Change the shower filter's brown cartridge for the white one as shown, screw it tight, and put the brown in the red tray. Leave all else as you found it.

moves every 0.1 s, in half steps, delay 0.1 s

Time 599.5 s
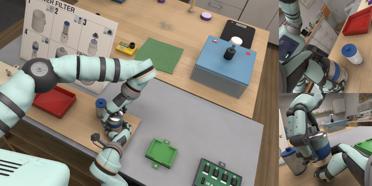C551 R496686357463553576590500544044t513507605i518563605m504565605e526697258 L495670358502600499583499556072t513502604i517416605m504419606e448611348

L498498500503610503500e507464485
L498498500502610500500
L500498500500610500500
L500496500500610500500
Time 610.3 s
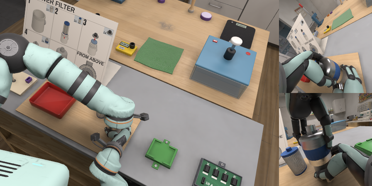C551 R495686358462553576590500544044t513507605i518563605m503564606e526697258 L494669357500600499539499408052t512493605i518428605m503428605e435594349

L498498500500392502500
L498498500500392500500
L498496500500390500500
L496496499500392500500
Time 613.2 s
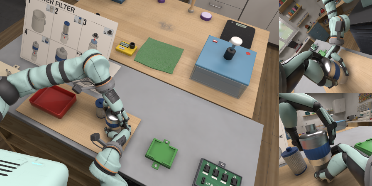C551 R495686358463553576590500544044t513507605i518562605m503564606e526697258 L494669357500600500430500571058t513496605i518425605m503425605e413642359

L500498498502596500500t500508500i500491500m501492500
L502496500502604500500t500505500i500495500m501495500
L502496500500604500500i500501500m501500500
Rt501533493m501488496 L500496498500604500500t500499500i500503500m500502500
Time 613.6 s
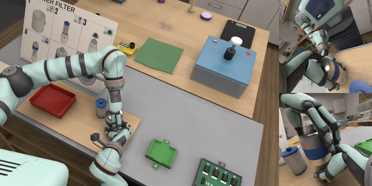C551 R495686358463553576590500544044t513507605i518562605m503564606e526697258 L494669357500600500485500599074t513503604i518416605m503418605e425631359

L500496498502606500500
L500496500502606500500i500501500
L500496500502606500500
L500496500504606501500
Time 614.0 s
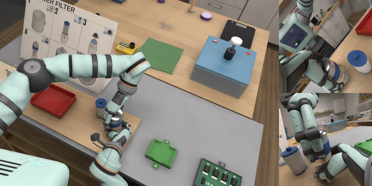C551 R495686358462553576590500545044t513506605i518562605m504564605e526697258 L494669358501600499569500572071t513502604i517419605m503419605e446612350

L500498500504606501500
L500498500502608500500
L500498498502608500500e498464489
L500498498502606500500
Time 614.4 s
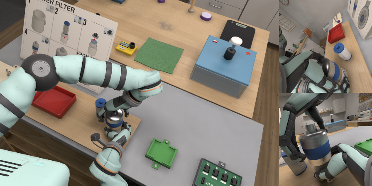C551 R495686357462553576590500545044t513506605i518562605m504564605e526697258 L494669358501600499600499498071t513502604i517419606m503419605e449602345

L500498498502604500500
L498498498500604500500
L498496498500604500500e449476518
L500496498500604500500
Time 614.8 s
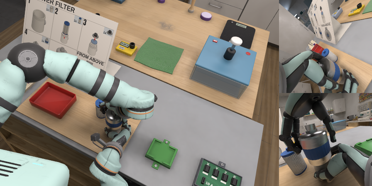C551 R495686357462553576590500545044t513507605i518562605m504564605e526697258 L494669357500600500574500433071t513502604i517419606m503419605e444596346

L500498498500604500500
L498498498500602500500
L498498498498602500500
L498498500498604500500
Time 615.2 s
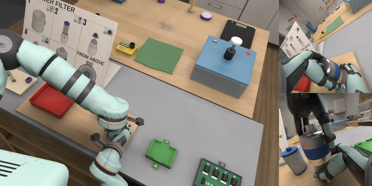C551 R495686357462553576590500545044t513507605i518562605m504564605e526697258 L495669357499600500501500400071t513502604i517419606m503419605e430592350

L498498500498602498500
L498498500498592498500
L500498500498576500500
L500498502498556500500
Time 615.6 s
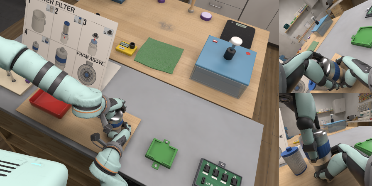C551 R495686358462553576590500545044t513507605i518562605m504564605e526697258 L494669357499600501426500433071t513502604i517419606m503419605e409596355

L500498502498536498500
L500498500498516498500
L500498500498504500500
hold
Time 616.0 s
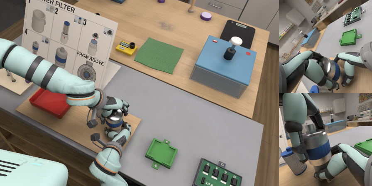C551 R495686358462553576590500545044t513507605i518562605m504564605e526697258 L494669357500600501412500453071t513502604i517419606m503419605e405598356

hold
L500498498500496500500t500497500i500502500m500502500
L500498498500490500500t500491500i500507500m500508500
L500498498500476500500t500487500i500511500m500512500
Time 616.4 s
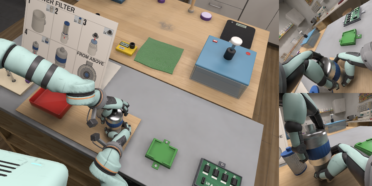C551 R495686358462553576590500545044t513507605i518562605m504564605e526697258 L494669357500600500413500451068t513501604i517421606m503421605e406598356

L500498500500460500500t500489500i500511500m500511500
L500496500500432500500t500497500i500501500m500500499
L500496498500406502500t501485499i500507500m500503499
L502496498502394502500t501472496i499515499m500507499
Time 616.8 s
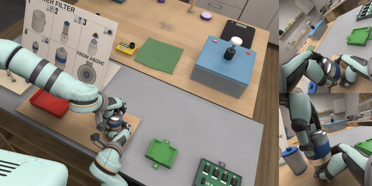C551 R495686358462553576590500545044t513507605i518562605m504564605e526697258 L494669357500600499433500426055t513495604i518427606m504427606e411596355

L502496500502392500500t502467494i499520498m500511499
L500496500502392500500
L500496502502392502500t503466492i499522497m500513498
L500496502502392502500
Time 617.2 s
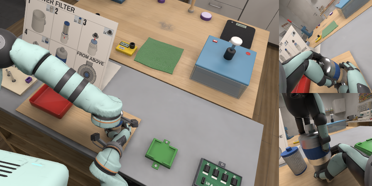C551 R495686358462553576590500545044t513507605i518562605m504564605e526697258 L494669357501600499508499400053t513493605i518428606m503427605e430593350

L498498500502392500500
L498498500500392500500e552532487
L498496500500394502500
L498496500500394502500
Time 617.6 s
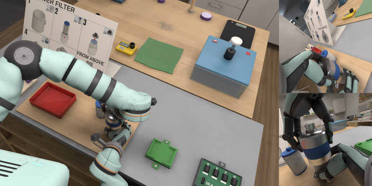C551 R495686358462553576590500545044t513506605i518562605m504564605e526697258 L494668357501600499580499440052t513493605i518428606m503428605e445597346

L496498499500394500500
L496496499502394500500
L496496499500394500500
L496498499500394500500e478554528
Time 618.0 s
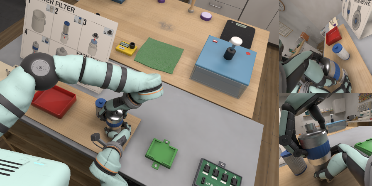C551 R495686358462553576590500545044t513506605i518562605m504564605e526697258 L494668357500600500598500519052t513493605i518428606m503428605e450605345

L497498497500396500500
L497496497500394498500
L497498497500394498500
L497498497500394500500
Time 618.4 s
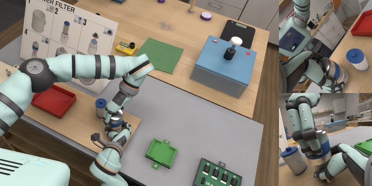C551 R496686358462553576590500545044t513506605i518562605m504564605e526698258 L494668357500600501553499585052t513493605i518428606m503428605e441617353

L498496498500394500500
L498496498500392498500e413584516
L498494498501394496500
L498492498501406496500
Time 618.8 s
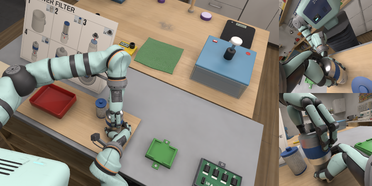C551 R496686358462553576590500545044t513506605i518562605m504564605e526697258 L494668357499600501473499596052t512493605i518428606m503428605e423633359

L501490496500420498500
L503490497500442498500
L502492498501464496500
L502494498500482498500
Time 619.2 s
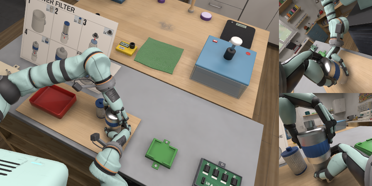C551 R495686358462553576590500545044t513506605i518562605m504564605e526697258 L494667357499600500421500561052t513492605i518428606m503428605e409644359

L500496498
hold
hold
Rt502533493m499489497
hold
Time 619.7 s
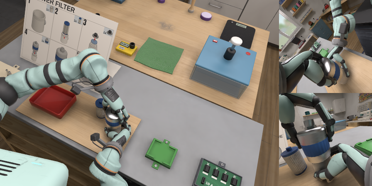C551 R495686358462553576590500545044t513506605i518562605m504564605e526697258 L494667357500600500418500557052t513492605i518428606m503428605e409645358

Rt500517499i499489498m500494499 L500488498
R500500498t499500500i500499500m501500500 L500470498
R500498498t500499500i500501500m501501500 L500448498
R500496500t500499500i500502500m500502500 L500426498
R500494498t500499500i500502500m500502500 L494420511500494500500
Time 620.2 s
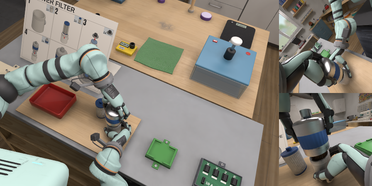C551 R495686358463553576590500544048t513504605i518564605m505565605e526697258 L494659357500600500418500557052t513492605i518428606m503428605e410638360

Rt500498500i500503500m500503500 L481428533500484500500
Rt500494500i500511500m500509500 L469444557500474500500
Ri500511500m499510500 L458468579500466500500
R498490498500498500500t500499500m499507500 L452482590502462500500
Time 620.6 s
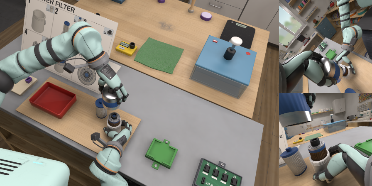C551 R496685358463553576590500544059t513499605i518571606m504572605e526697258 L489645367500600500410500544052t513492605i518428606m503428605e405631360

R498476498498494500500t500503500i499503500 L451486592502460500500
R499460496496492499500e510490521 L454486588502460500500
R499452494497490497500e522482529 L455486584502462500500
R501452494497490497500t499501500e530476533 L462488571502468500500
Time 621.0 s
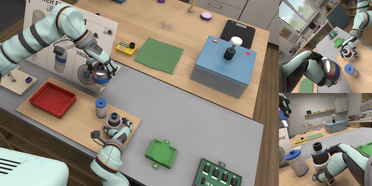C551 R495681357460555573588500548063t513501605i518577606m503576605e526696260 L479643386500600500402500519052t513492605i518428606m503428605e399629360

R501458496497492497500e532472534 L474490552502476500500
R501470496498494498500e524478524 L485494530502486500500
R501484496498496500500e512490511 L494496509
hold
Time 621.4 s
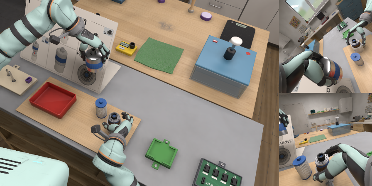C551 R495673357457557570585499553062t513501605i517577606m503576605e532691266 L473641398500600500400500500052t513492605i518428606m503428605e397626360

hold
hold
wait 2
L503496495500498500500
hold
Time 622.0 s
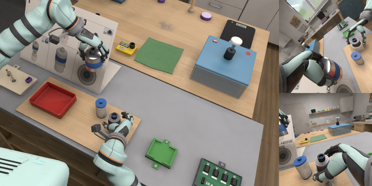C551 R495672357456558569584500554062t513501605i517577606m503576605e532691267 L473641399500600500400500500052t513492605i518428606m503428605e397626360

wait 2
Rt500505500i500496500m500494500 L501496496
Rt500511500i500490500m500489500
Rt500511500i500489500m500488500
Rt500511500i500490500m500488500
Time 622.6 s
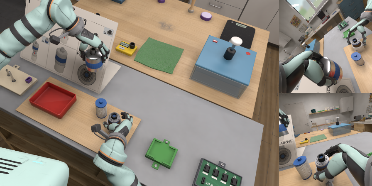C551 R495672357456558569584500554053t513506605i517572606m504571605e532691267 L473641398500600500400500499052t513492605i518428606m503428605e397627360

Rt500510500i500493500m500495500
Rt500501500i500494500m500500499
Rt500501499i500498499m500497499
Rt501506499i500495499m500495499
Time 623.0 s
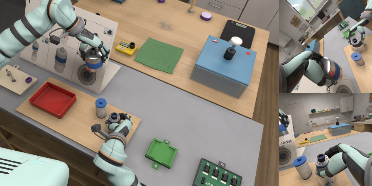C551 R495672357456558569584500554037t513513605i517563606m504564606e532691267 L473641398500600500400500499052t513492605i518428606m503428605e397627360

Rt501513498i500493498m500494499
Rt501514498i500492499
R501492496t501515498i500491499m500493499 Lt503466492i498522497m502513498
R501480496
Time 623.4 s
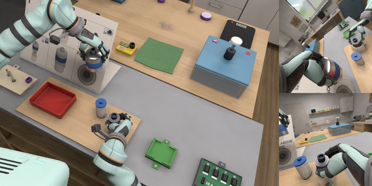C551 R495672357456558569584500554036t513514604i518562605m504563605e532691267 L473641398500600500400500499052t513492605i518428606m503428605e397627360

R500464498i500491498e502486521
R500450498t501510499i500494499m500496499e511474533
R501442496t501511498e501474535
R501440496t501513498i499493499m500495499e487480532
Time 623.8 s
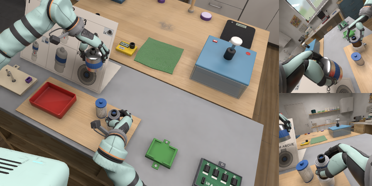C551 R495666357456558569584500554035t513513605i518561606m503562606e533688271 L473641398500600500400500499052t514493605i516428606m504428606e397627360

R499448496t501514497i499492498m500495498
R500462498t501515497
R488474497
R468484495502504500500
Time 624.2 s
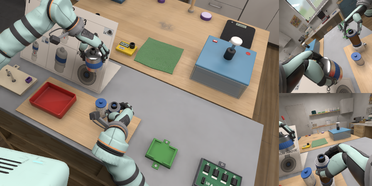C551 R495655357456558569584500554035t513514604i517561605m503562605e529685277 L473641398500600500400500499052t514493605i516428606m504428606e397627360

R444494496502506500500e461494518
R417504496500506500500e465482527
R405522496500508500500e475474529
R407544494500508500500e486474526
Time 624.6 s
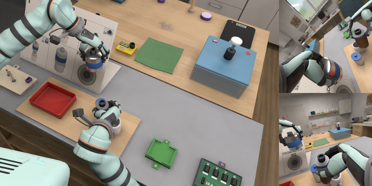C551 R482654357458557571586500551035t513514604i517561605m503562605e521683281 L473641398500600500400500499052t514493605i516428606m504428606e397627360

R430560493500506500500e502480519
R462568496e513492505
R486560497
R497542495
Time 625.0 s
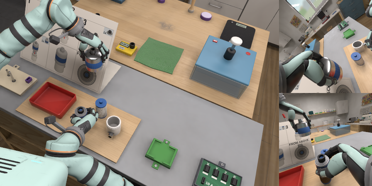C551 R467667357463557573589499546035t513514604i517561605m503562605e520679285 L473641398500600500400500499052t514493605i516428606m504428606e397626360

R501522496 Lt501466492i500522497
hold
Rt500514498
hold
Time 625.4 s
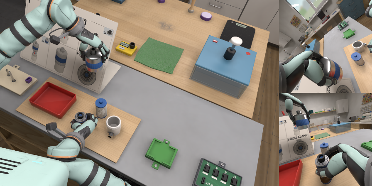C551 R466674357462557573588500547035t513514604i517561605m503562605e521681283 L473641398500600500400500499052t513492605i517428606m504428606e397626360

R501498496500502500500
hold
hold
R502498498500496500500t500507499i500496499m500497499e505502497
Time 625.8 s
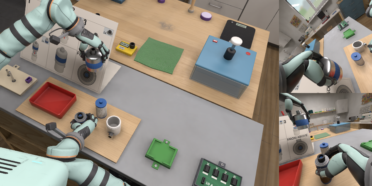C551 R466674356463557573589500546035t513514605i517561605m503562605e521681283 L473641398500600500400500499052t513492605i517428606m504428606e397626360

R502498498500492500500t500500499i500499500m500499500e509504496
Rt500499500i500501500m500501500
R500492498t500499500i500502500m500502500
R500478498t500499500i500503500m500503500
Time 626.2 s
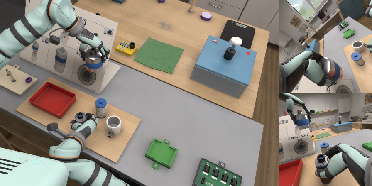C551 R466674357460558571587500549038t513511604i517562605m503563605e521682282 L473641398500600500400500499052t513492605i517428606m504428606e397627360

R501462496t500498500i500503500m500503500e494490511
R504444499t500493500i500509500m500509500e499474524
R508434508t500488500i500514500m500513500e505462534
R530452531t500485500i500517500m500517500
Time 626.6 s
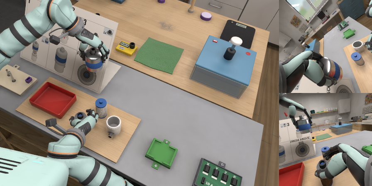C551 R467666357460558571587500549045t513509604i517567605m503567605e520679285 L473641398500600500400500499052t513492605i517428606m504428606e397627360

R554476555502502500500t500484499i500517499m500518500
R564492563e556464514
R559504556503502503500e555466510
R537518535
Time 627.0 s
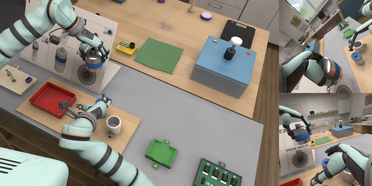C551 R476660368461557572588500548080t513491604i518588605m503588605e528671290 L473641398500600500400500499052t513492605i517428606m504428606e397627360

R516526512
R506516501
hold
R501498496
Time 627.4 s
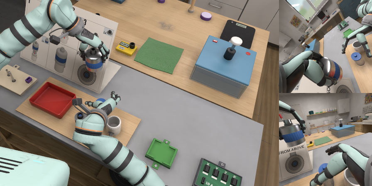C551 R482665373460556573588500548080t513489603i518589604m503590605e533670289 L473641398500600500400500499052t513492605i517428606m504428606e397627360

hold
hold
hold
R501510496t500510501i500495501m500494500
R500526498t500516501i500489501m500489500
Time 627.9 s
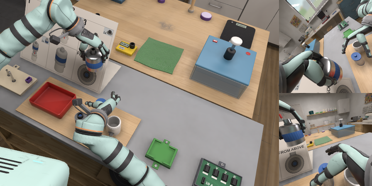C551 R482665373460556573588500548080t513490603i518589604m503589605e533670289 L473641398500600500400500499052t513492605i517428606m504428606e397627360

R500532498t500515501i500488501m500488500e508504493
R501530496t500513500i500489500m500488500e509502496
R503522497t500513500i500490500m500488500 Lt503466492
R501512496t500513500i500490500m500488500
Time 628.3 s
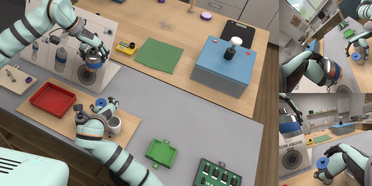C551 R482673373461556573588500548054t513508604i517574606m503575605e534671288 L473641398500600500400500499052t513492605i517428606m504428606e397627360

R501502496t500511500i500489500m500488500
Rt500503500i500489500m500489500
Ri500500499m500499500
Rt500508498i500499499m500500499
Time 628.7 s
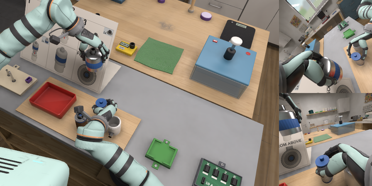C551 R482674373461556573588500548037t513514605i517563606m503564606e534672287 L473641398500600500400500499052t513492605i517428606m504428606e397627360

Rt500515497i500497499m500500499
R500494498t500514497i500494499m500497499
R500478498t501513498i500491499m500493499
R501458496
